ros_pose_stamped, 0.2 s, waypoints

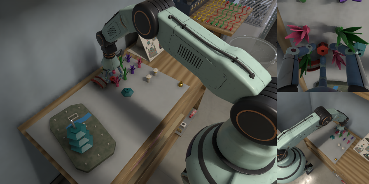R 634 -121 799, 0 0 -100, -87 49 0, 43, tips 0 -30 146, 25 15 146, -25 15 147. Base. Camera 73 374 1516, 40 -52 -75, -79 -61 0
pose: {position: {x: 0.6344, y: -0.1211, z: 0.7989}, orientation: {x: -0.503, y: 0.864, z: 0.001, w: 0.001}}
gripper: {position: 0.0429}
thumb: {thumb_x: 0.0000, thumb_y: -0.0299, thumb_z: 0.1463}
index: {index_x: 0.0253, index_y: 0.0149, index_z: 0.1465}
middle: {middle_x: -0.0251, middle_y: 0.0148, middle_z: 0.1468}
base: {forward: 0.0000, left: 0.0000, turn_left: 0.000}

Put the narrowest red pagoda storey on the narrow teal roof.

pose: {position: {x: 0.6344, y: -0.1211, z: 0.7949}, orientation: {x: -0.503, y: 0.864, z: 0.000, w: 0.001}}
gripper: {position: 0.0426}
thumb: {thumb_x: 0.0000, thumb_y: -0.0291, thumb_z: 0.1462}
index: {index_x: 0.0254, index_y: 0.0143, index_z: 0.1464}
middle: {middle_x: -0.0250, middle_y: 0.0149, middle_z: 0.1469}
base: {forward: -0.0001, left: 0.0000, turn_left: 0.000}
